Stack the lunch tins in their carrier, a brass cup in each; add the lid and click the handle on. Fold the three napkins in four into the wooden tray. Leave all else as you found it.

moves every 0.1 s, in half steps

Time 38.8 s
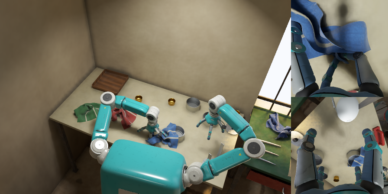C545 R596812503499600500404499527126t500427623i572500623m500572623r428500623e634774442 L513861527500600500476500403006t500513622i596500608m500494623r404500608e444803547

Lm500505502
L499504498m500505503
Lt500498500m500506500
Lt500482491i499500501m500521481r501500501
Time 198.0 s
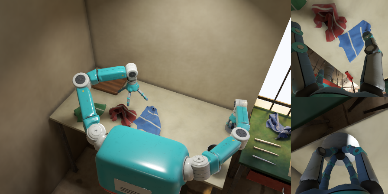C545 R649858543501600499400501507018t500486623i517500623m500518623r486500624e628797473 L481805559500600500535500594126t500573623i596500609m500427623r404500609e412758539

Rt500520488i473500483m500472483r525500482
Rt500516491i477500487m500477487r520500487
Rr519500488
hold
Ri477500486m500476486r520500487
hold
Rt500516490i476500485m501475485r521500486
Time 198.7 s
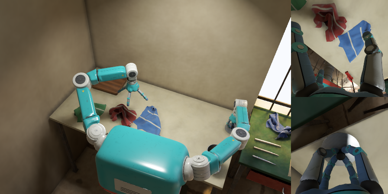C545 R649858543501600499400501507015t500488622i516500622m500517623r487500622e628797473 L481805559500600500535500594126t500573623i596500609m500427623r404500609e412758539

Ri475500485m501475485r522500486
Rt500517490i475500484m501474484r522500485
Ri474500484m501474484r523500485
Rt500518489i474500483m501473483r523500484
Ri473500483m501473483r524500484
Ri473500482m501472482r524500483
Rt500519489i472500482m501472482r525500483
Rt500519488i472500481m501471481r525500482
Ri471501480m501471480r526501482
Rt500520488m501470480r526501481
R499488498t500520487i470501479m501469479r527501480
R497474497502500500500i470501479m501469479r527501480
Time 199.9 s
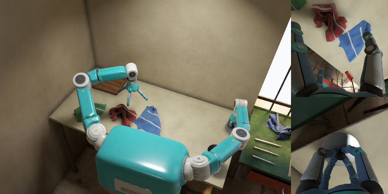C545 R648857543501600499400501507015t500488623i515500622m500517623r487500622e628797473 L481805559500600500535500594126t500573623i596500609m500427623r404500609e412758539

R493456496i470501479m501469479r527501481
R491442494i470501479m502469479r527501481
R487432485i470501479m502469479r527501481
R480430473i470501479m502469479r527501481
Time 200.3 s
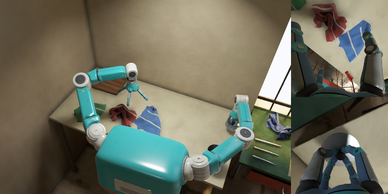C545 R646845541501600500400501507015t500488623i515500622m500517623r487500622e631791470 L481805559500600500535500594126t500573623i596500609m500427623r404500609e412758539

R472434461i470501479m502469479r527501481
R468444451i470501479m502469479r527501481
R466450445i470501479m502469479r527501481
R464456442i470501479m502469479r527501481
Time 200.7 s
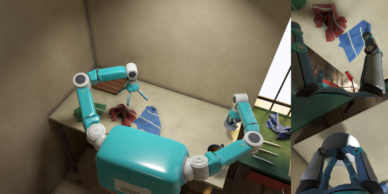C545 R639833530501600500400501507015t500488623i515500622m500517623r487500622e638785459 L481805559500600500535500594126t500573623i596500609m500427623r404500609e412758539

R464456442i470501479m502469479r527501481
R462456442i470501479m502469479r527501481
R463454440i470501479m502469479r527501481
R463454440i470501479m502469479r527501481
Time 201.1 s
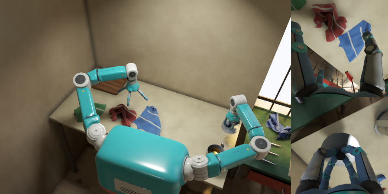C545 R631824517501600500400501507015t500488623i515500622m500517623r487500622e642780447 L481805559500600500535500594126t500573623i596500609m500427623r404500609e412758539

R464456442i470501479m502469479r527501481
R464456444t501520488i470501479m502469479r527501481
R462458442t501520488i470501479m503469479r527501481
R461462438t501520488i470501479m503469479r527501481
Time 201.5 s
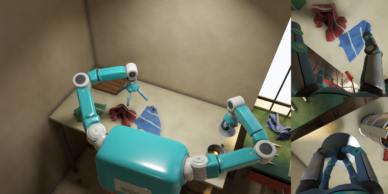C545 R623815505501600500400501507015t500488623i515500622m500517623r487500622e644775438 L481805559500600500535500594126t500573623i596500609m500427623r404500609e412758539

R462468436i470501479m503469479r527501481
R460474435i470501479m503469479r527501481
R460482435t501520487i470501478m503469479r527501481
R458492433t501520487i470501478m503469479r527501481
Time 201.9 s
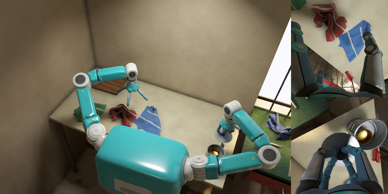C545 R614811491501600500400500507015t500488623i515500622m500517623r487500622e644770427 L481805559500600500535500594126t500573623i596500609m500427623r404500609e412758539

R459496431t501520488i470501479m503469479r527502481
R459496431t501520488i470501479m503469479r527502481
R460498435t501520487i470502478m503469478r527502481
R466500443t501520487i469502478m503469478r527502481
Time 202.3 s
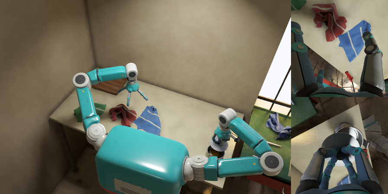C545 R605811477501600500400500506015t500488623i515500622m500517623r487500622e643766416 L481805559500600500535500594126t500573623i596500609m500427623r404500609e412758539

R475506459t501520487i469502478m503469478r526502481
R487516478t501520487i469502478m503469478r526502481
R496516493t501520487i469502478m503469478r526502481
R499506498t501520487i469502478m503469478r526502481
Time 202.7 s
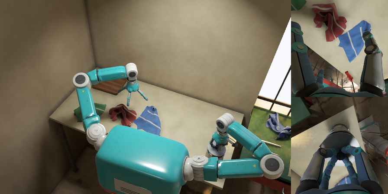C545 R602814473500600500400500507015t500488623i515500622m500517623r487500622e642765412 L481805559500600500535500594126t500573623i596500609m500427623r404500609e412758539

R500498498502500500500t501520487i469502477m503469478r526502481
Rt501520487i469502477m503469478r526502481
Rt501520487i469502477m503469478r526502481
R500498500t501520487i469502477m503469478r526502481
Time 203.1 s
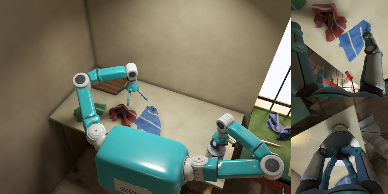C545 R602814473500600501400500507015t500488623i515500622m500517623r487500622e642765411 L481805559500600500535500594126t500573623i596500609m500427623r404500609e412758539

R500500500t501520487i469502477m503469478r526502481
R500502500t501520487i469502477m503469478r526502481
R500504498t501520487i469502477m503469478r526502481
R500504498498500500500t501520487i469502477m503469478r526502481
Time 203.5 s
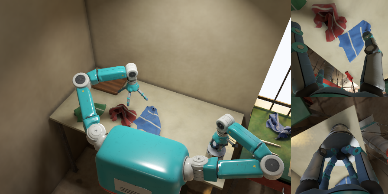C545 R603815473500600500400500507015t500488623i515500622m500517623r487500622e642765411 L481805559500600500535500594126t500573623i596500609m500427623r404500609e412758539

R500506498t501519488i469502477m503469478r526502482
R500506500t501519488i469502477m504469478r526502482
R498506500t501519488i469502477m504469478r526502482
R499506498t501519488i469502477m504469478r526502482
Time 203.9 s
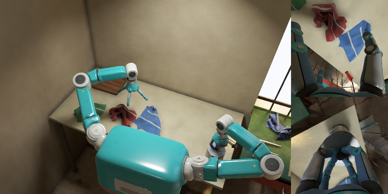C545 R603817473500600500400500507015t500488623i515500622m500517622r487500622e642765412 L481805559500600500535500594126t500573623i596500609m500427623r404500609e412758539

R499506498t501519488i469502477m504469478r526502482
R500506498t501519488i469502477m504469478r526502482
R500506498t501519488i469502477m504469478r526502482
R500506500t501519488i469502477m504469478r526502482
